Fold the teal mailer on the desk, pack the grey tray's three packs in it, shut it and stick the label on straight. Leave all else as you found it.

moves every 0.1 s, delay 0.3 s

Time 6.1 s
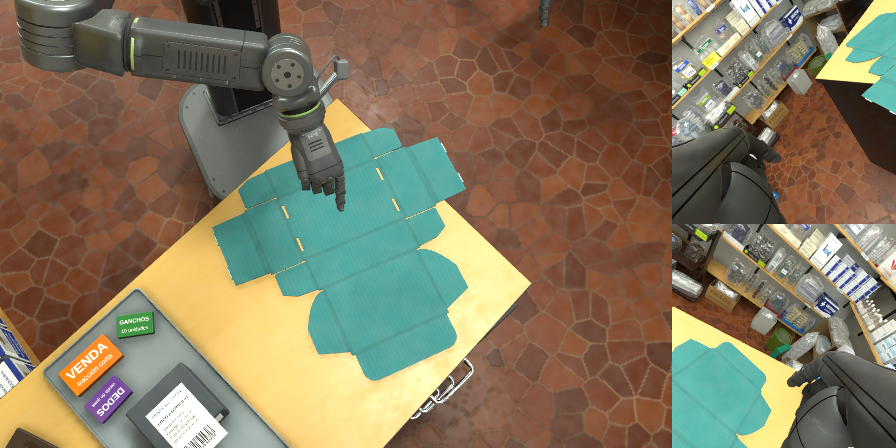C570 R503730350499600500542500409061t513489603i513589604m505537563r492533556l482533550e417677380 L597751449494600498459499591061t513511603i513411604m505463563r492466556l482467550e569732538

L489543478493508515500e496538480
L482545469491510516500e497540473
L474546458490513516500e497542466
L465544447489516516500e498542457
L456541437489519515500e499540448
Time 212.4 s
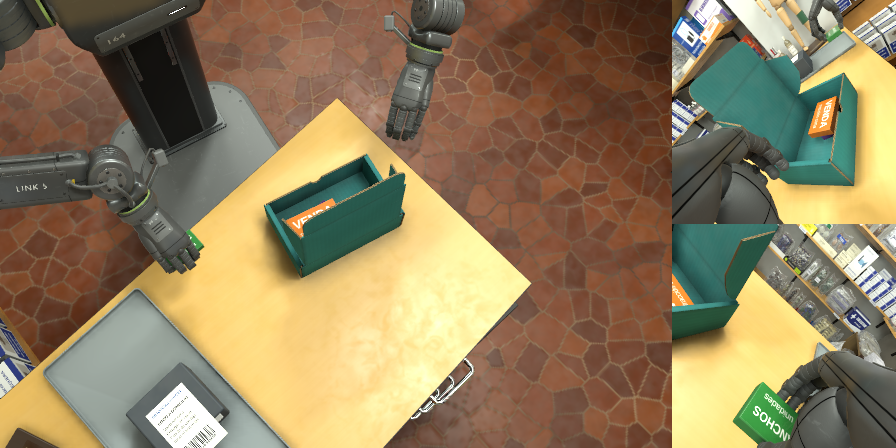C570 R442772338501600499572498431035t512515604i518563605m503563605r490563602l477559592e353707341 L536768398494598484533517593057t512495604i518426605m504426605r489425602l477424591e535717498

R533501538500478499500
R541502536500484499500
R549502534e557503500
R556502530500500499500e567505505
R559503527500507499500e569506510
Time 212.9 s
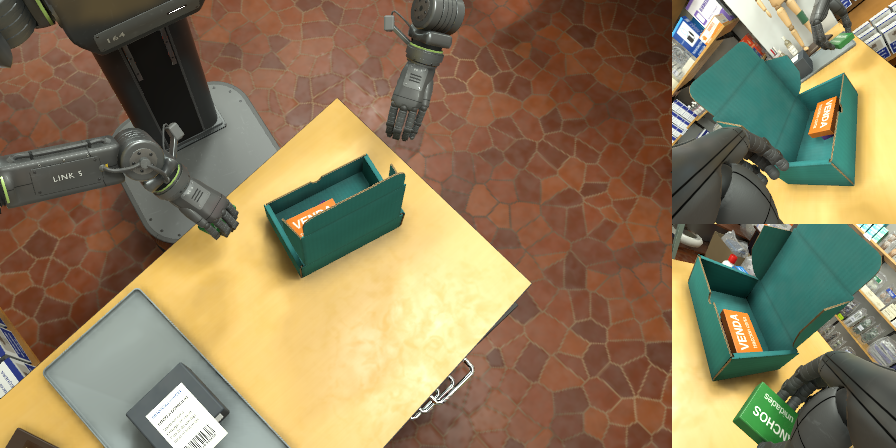C570 R456773354502600499591497459035t512515604i518563605m503563605r490563602l477559592e366707339 L536768398494598484533517593057t512495604i518426605m504426605r489425602l477424591e535717498

R559503521500512499500e569508516
R556504515500516499500
R546504504499519498500
R535506493499522498500
R526508484499523498500
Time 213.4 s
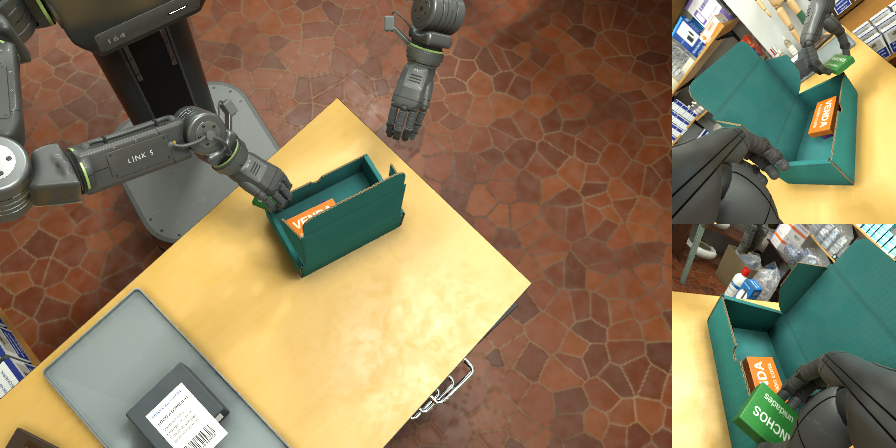C570 R480775366502600499592497461035t512515604i518563605m503563605r490563602l477559592e393709341 L536768398494598484533517593057t512495604i518426605m504426605r489425602l477424591e535717498

R521511480499523499500
R516520479501520501500
R512527481502516502500
R507529486502511502500e512517509
R502525492
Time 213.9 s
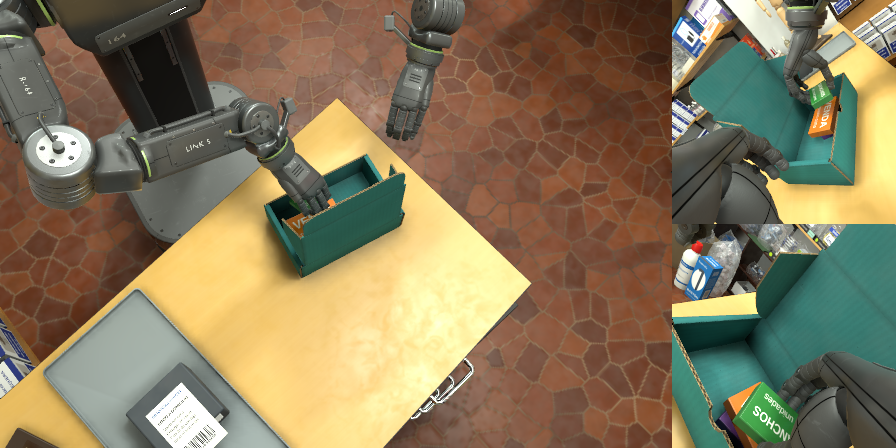C570 R496778364503600498576496435035t512515604i518563605m503563605r490563602l477559592e410714348 L536768398494598484533517593057t512495604i518426605m504426605r489425602l477424591e535717498

R500515497
hold
R498502500500500500500
R498500500
hold
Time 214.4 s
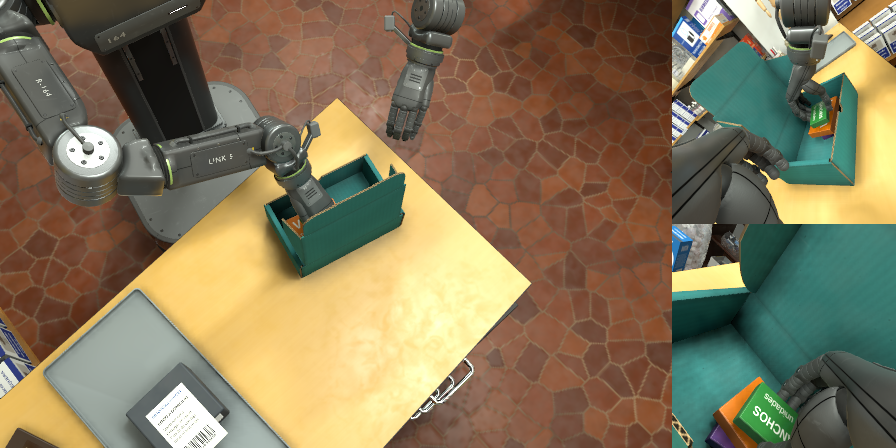C570 R500788358500600500565500424035t512515604i518563605m503563605r490563602l477559592e416721351 L536768398494598484533517593057t512495604i518426605m504426605r489425602l477424591e535717498

hold
R499499500
Rt500509499i500495500m500497500
Rt500503500i500498500m500499500r500499500
Rt500499500i500501500m500501500r500501500l500501500
Rt500499500r500502500l500502500
Rt500499500i500502500m500502500r500503500l500503500
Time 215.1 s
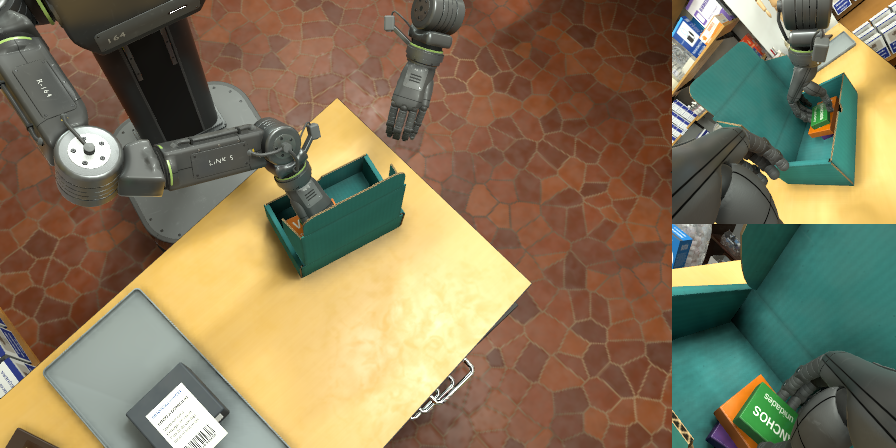C570 R500789358500600500565500424035t512515604i518563605m503563605r490563602l477559592e416721351 L536768398494598484533517593057t512495604i518426605m504426605r489425602l477424591e535717498

Rt500498500i500503500m500503500r500503500l500503500
Rt500495500i500506500m500506500r500506500l500507500
Rt500494500i500506500m500506500r500507500l500511500
Rt500496500i500505500m500505500
hold
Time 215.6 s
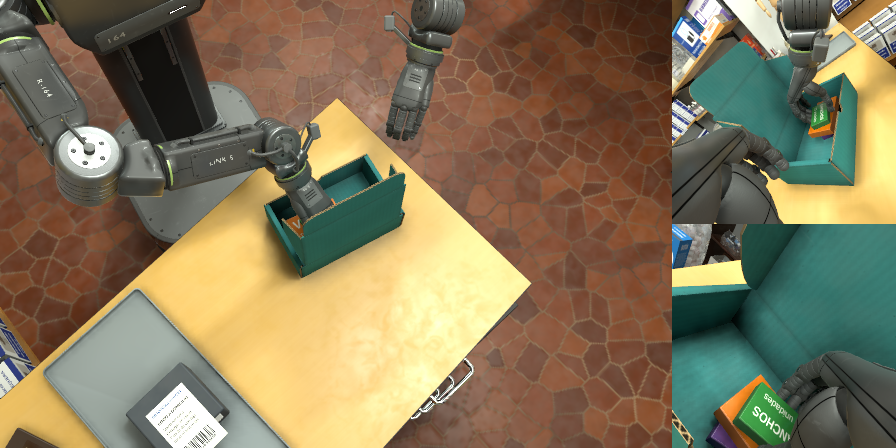C570 R500789358500600500565500424040t512512605i518565605m503565605r490565602l477561592e416721351 L536768398494598484533517593057t512495604i518426605m504426605r489425602l477424591e535717498

Rl500503500
hold
hold
hold
Rl500501499
hold
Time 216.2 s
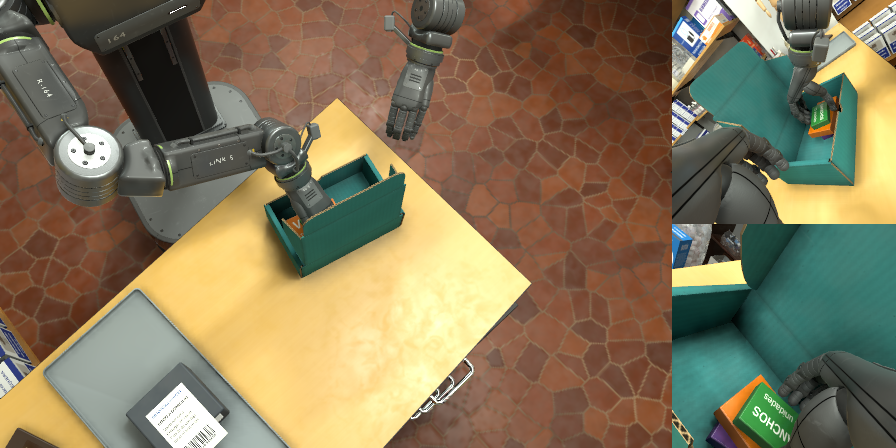C570 R500789358500600500565500424052t512507605i518571605m503572605r490572602l477574592e416721351 L536768398494598484533517593057t512495604i518426605m504426605r489425602l477424591e535717498

R498499500
hold
Rl499502499
Rl499502499
Rl499502499
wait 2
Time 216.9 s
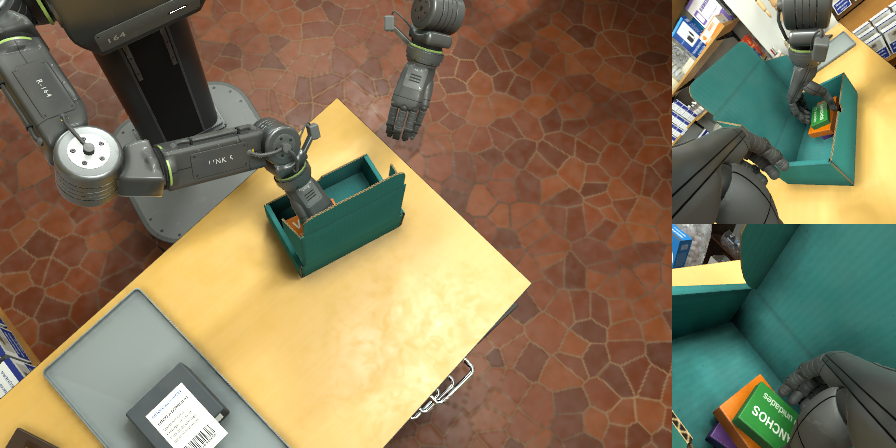C570 R500789358500600500565500424052t512507605i518571605m503572605r490572602l477572593e416721351 L536768398494598484533517593057t512495604i518426605m504426605r489425602l477424591e535717498

R497488502499499499500 L497480494496493500500t500494500i500506500m500506500r500505500l500506500
R496476504498498498500 L495461487492486501500t500488500i500512500m500511500r500511500l500512500
R491468510498492497500 L492447481490481501500t500488500i500512500m500512500r500512500l500512500
R486468517498487497500e485478490 L489444477489479502500t500489500i500511500m500511500r500512500l500510500e499496502
R482475520498482498500 L486446469490479501500t500498500i500501500m500501500r500506500l500504500e505496488
R480483521499479500500 L483449462491479501500t501493499i500504500m500501500r500505500l500503500e509496474
R478489517500478500500 L479456454493480501500t500498500m500503500e513494459
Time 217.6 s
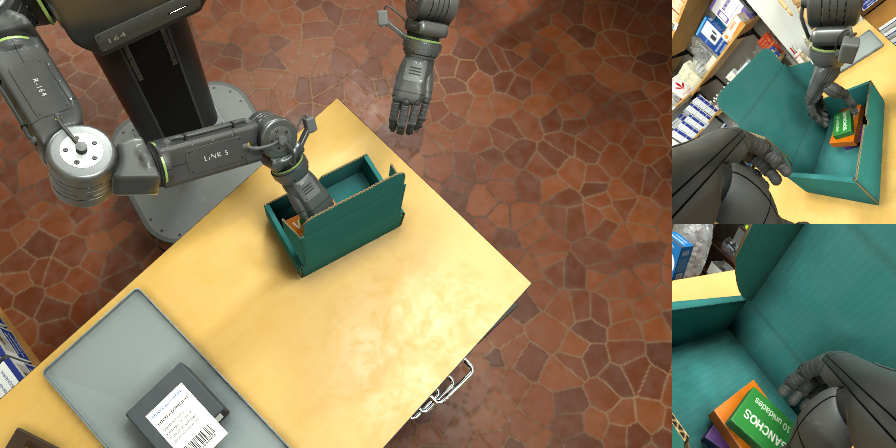C570 R499783359502600498568498426052t512507605i518571605m503572605r490572602l477571593e414718350 L535758394496597477521524595038t512486604i518436605m504435605r489434602l477435592e534716499

R476491511500477499500 L476462448494481500500i500502500m500501500
R471492501500477497500 L474466445495482500500t500494499i500504499m500503499
R467493491499478494500 L473469443496483499500t500499500i500501500m499500500
R463494483499479492500 L472470443497483499500t501494499i500504500m500502500
R461495478498479491500 L472474444497483499500t500502501i500499501
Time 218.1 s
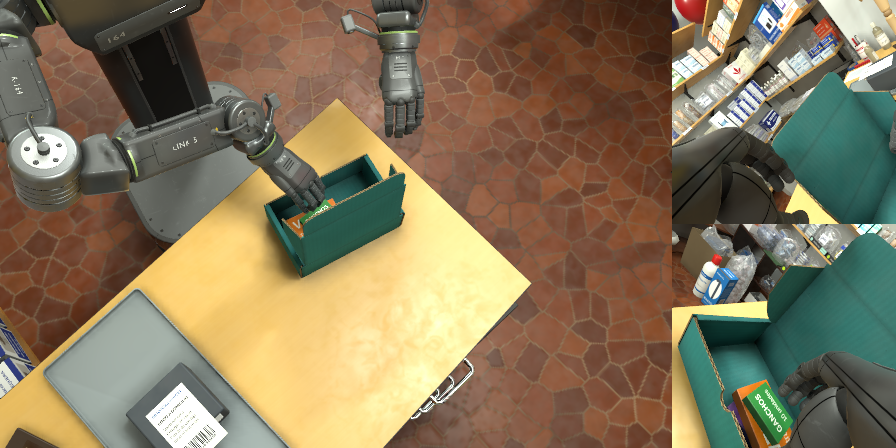C570 R492776367504600497584495447052t512507605i518571605m503572605r490572602l477571593e404711345 L529739380502594466495534594026t513480604i518442605m504441605r489442602l477440592e538713487

R461495476498479491500e439495491 L475487450497485500500i500499500e492492432
R463496476499480491500e443491496 L480500459498488500500e490497444
R470498479500480490500 L487506474498492500500e492500464
R479501483501481490500
R488505487503481489500
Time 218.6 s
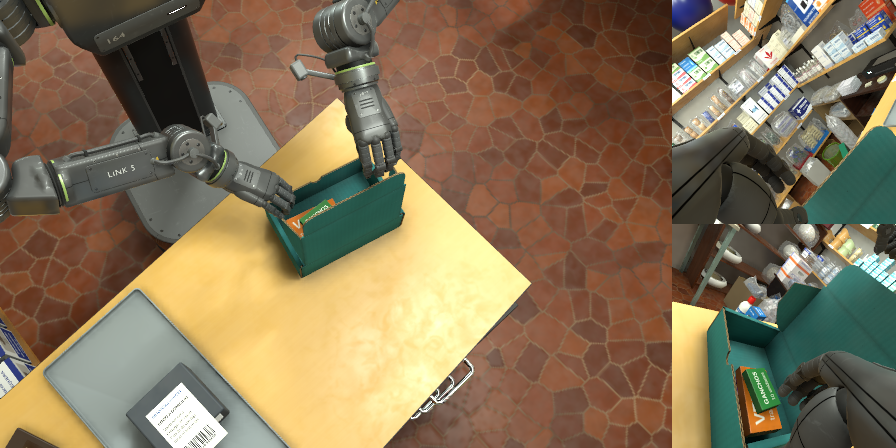C570 R476773360516599497597484480052t512507605i518571605m503572605r490572602l477571593e380710339 L517727353513592464470538587022t513477604i518443606m504442605r489442602l477440592e539709456

R494507490504481488500
R498508491504482487500
R501509492505482487500
R502510494505482487500
R503512495505482488500e522510499
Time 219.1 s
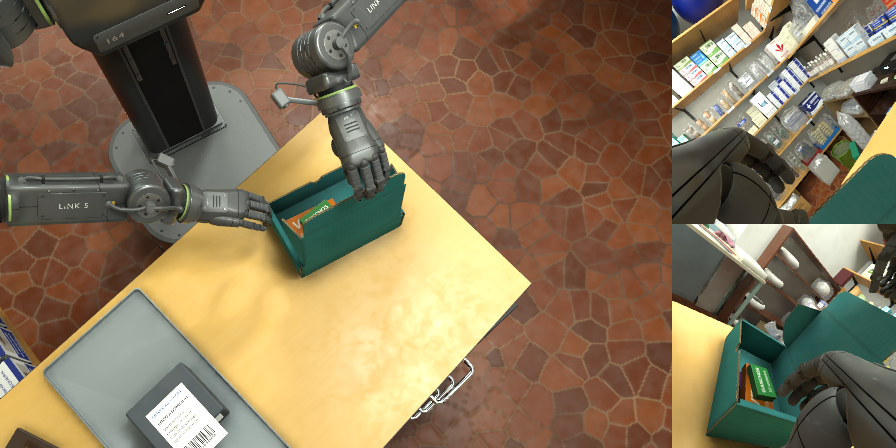C570 R468774354529595505595470505052t512507605i518571605m503572605r490572602l477571593e367705339 L514728347515592463464540584024t513478605i518443605m504443605r489442602l477440592e537709448

R506516498505484489500e519524498
R508519501504486491500e517531498
R507515502503491494500e514525499
Re508516499
R501502502 L499499501
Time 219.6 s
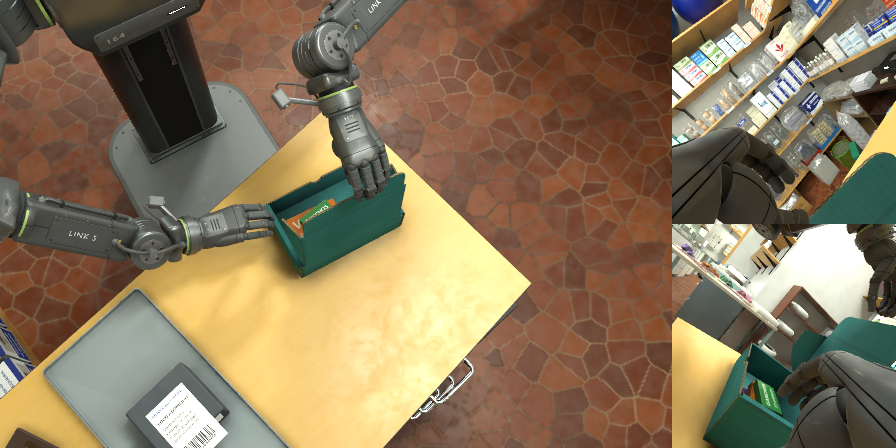C570 R470779351545587522582450528052t512507605i518571605m503572605r490572602l477571593e376705339 L514728347515592463464540584024t513478605i518443605m504443605r489442602l477440592e537710448

hold
hold
hold
hold
hold
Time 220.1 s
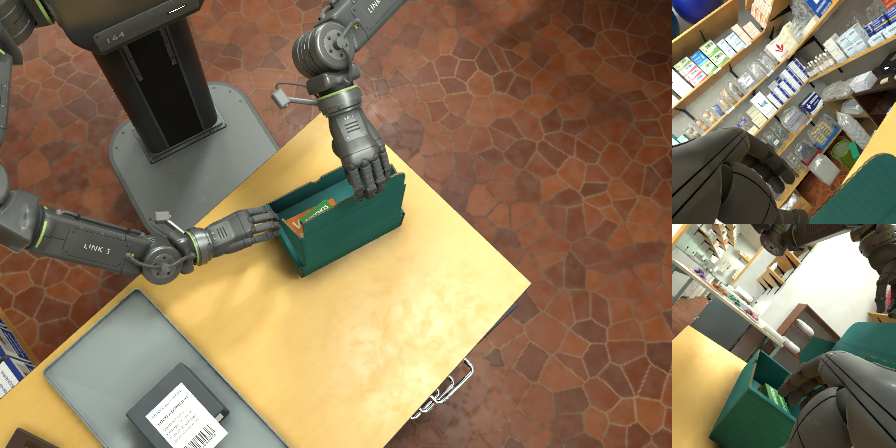C570 R472783351547584528577445533052t512507605i518571605m503572605r490572602l477571593e379711338 L514728347515592463464540584024t513478605i518443605m504443605r489442602l477440592e537709448

R500499501
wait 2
R500504501500499500500 L499508501500500499500
R500509501e502510500 L499517502499500499500
R500513501e502515500 L499524503498500499500e500510501
R500513501e501516500 L500524503497499499500e502514504
R499509500 L499517502
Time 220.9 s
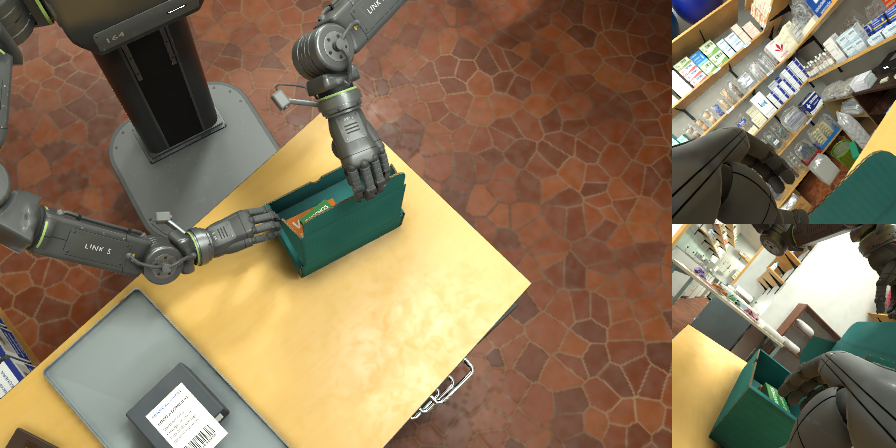C570 R472783351547584528577445534052t512507605i518571605m503572605r490572602l477571593e379712338 L514729347515592463464540584024t513478605i518443605m504443605r489442602l477440592e537709448

hold
Rm500496501
R501505501i500498500
Rm499494501
Rm499493501
